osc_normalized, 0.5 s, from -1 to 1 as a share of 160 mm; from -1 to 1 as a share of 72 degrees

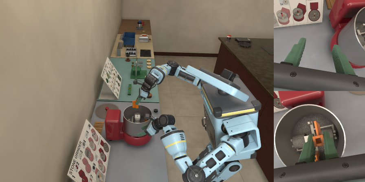R 584 -149 301, 43 2 -90, 0 -100 -2, 17. L 553 131 283, 66 -28 -70, -39 -92 0, 54. Base. Camera 586 1051 1197, 0 -83 -56, -100 -2 2

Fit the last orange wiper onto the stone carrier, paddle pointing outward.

[0.059, 0.072, -0.024, -0.004, 0.003, -0.006, 0.97, 0.000, 0.000, 0.000, 0.000, 0.000, 0.000, 0.01, 0.000, 0.000, 0.000]
